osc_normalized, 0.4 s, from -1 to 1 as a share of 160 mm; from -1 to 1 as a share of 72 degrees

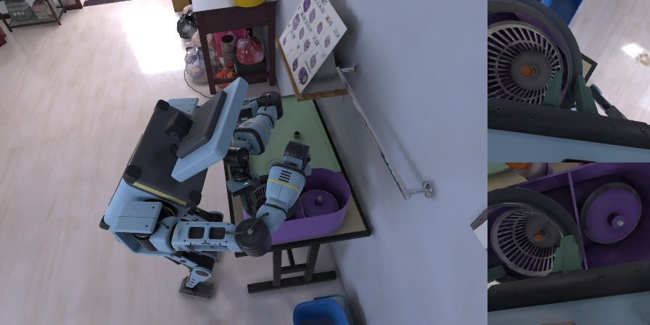R 515 40 928, -3 7 -100, 96 28 -1, 0. L 364 -49 910, 23 -36 -90, -82 -57 2, 22. Base. Camera 511 -683 1959, -15 62 -77, 99 14 -7

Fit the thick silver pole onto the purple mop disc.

[-0.001, 0.001, 0.029, 0.000, 0.000, 0.000, 1.00, 0.000, 0.000, 0.000, 0.000, 0.000, 0.000, 0.60, 0.000, 0.000, 0.000]
